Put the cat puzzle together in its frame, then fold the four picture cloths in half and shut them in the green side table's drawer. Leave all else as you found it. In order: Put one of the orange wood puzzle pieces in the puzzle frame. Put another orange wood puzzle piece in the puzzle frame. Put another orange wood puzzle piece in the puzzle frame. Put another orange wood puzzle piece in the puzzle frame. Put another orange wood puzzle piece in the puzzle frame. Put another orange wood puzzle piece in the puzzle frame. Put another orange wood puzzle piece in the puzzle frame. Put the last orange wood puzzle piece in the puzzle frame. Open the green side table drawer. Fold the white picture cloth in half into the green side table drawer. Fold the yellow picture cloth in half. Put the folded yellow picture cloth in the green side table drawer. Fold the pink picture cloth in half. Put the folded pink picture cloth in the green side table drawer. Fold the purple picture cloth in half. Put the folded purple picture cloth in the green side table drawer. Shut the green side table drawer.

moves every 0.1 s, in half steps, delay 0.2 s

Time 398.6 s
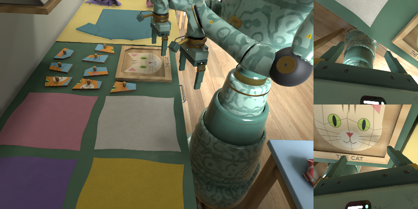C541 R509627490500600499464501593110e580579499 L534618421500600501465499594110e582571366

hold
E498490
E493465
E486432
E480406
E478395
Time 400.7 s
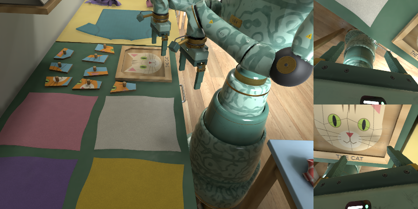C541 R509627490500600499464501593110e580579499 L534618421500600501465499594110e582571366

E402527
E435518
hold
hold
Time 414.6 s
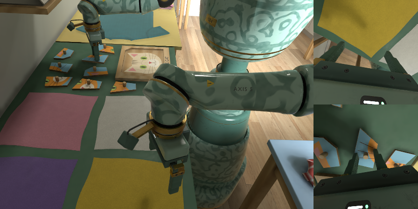C541 R439637481500600500461500592040e510567486 L509615325500600500465500594110e581549324

R502498500500500500492
hold
R500500500500500500492
R500500500500500500492
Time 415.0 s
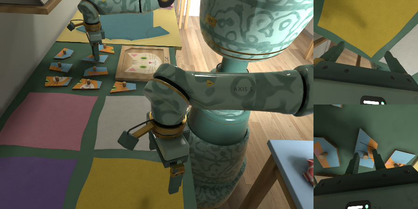C541 R439636481499600500461500592032e510568486 L509615325500600500465500594110e581549324

R500500500500500500492
R500498500500500500492
R500498500500500500492
R500500502500500500493
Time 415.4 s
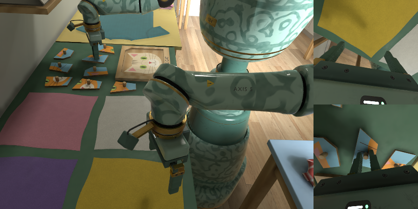C541 R439637481499600500461500592016e510567486 L509615325500600500465500594110e581549324

R502500502500500500495
hold
R500500500500500500495
hold
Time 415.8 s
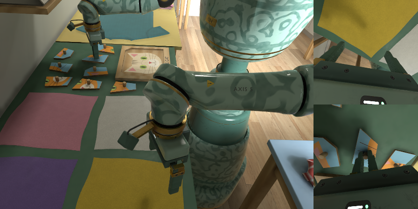C541 R439637481499600500461500592012e510567486 L509615325500600500465500594110e581549324

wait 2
R504486500
R512476500
R532480502e536520510
R552488502e552528512
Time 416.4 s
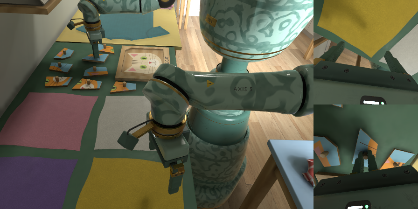C541 R441633481499600500461499592012e512569486 L509615325500600500465500594110e580549324

R560494498e558528508
R560496490500498498500
R556496478500496498500
R552496468500496500500
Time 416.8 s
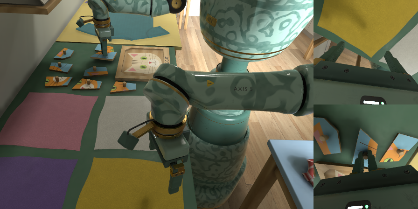C541 R454632480499600500460500592012e524574488 L509615325500600500465500594110e580549324

R550498464500494500500
R552498462500494498500e544510494
R550496464500494498500e540508506
R550496464500494500500e536508516
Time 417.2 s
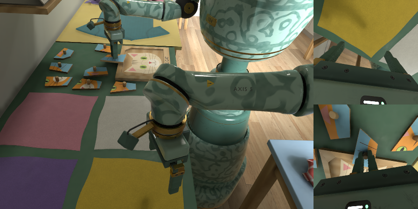C541 R464631473499600500457500590012e535577485 L509615325500600500465500594110e580549324

R548498464500494500500e534508518
R550498464500494500500e532506518
R550496464498496498500e530504516
R550496464498496498500e528504514
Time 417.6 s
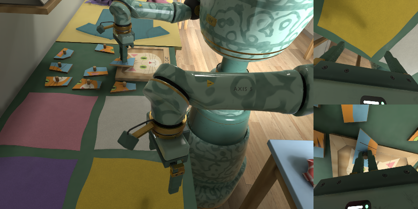C541 R475630465499600500453499588012e543579489 L509615325500600500465500594110e580549324

R550496462500494500500e526504512
R550498466500494500500e524502514
R554502476e528502520
R556504486500498500500e534500520
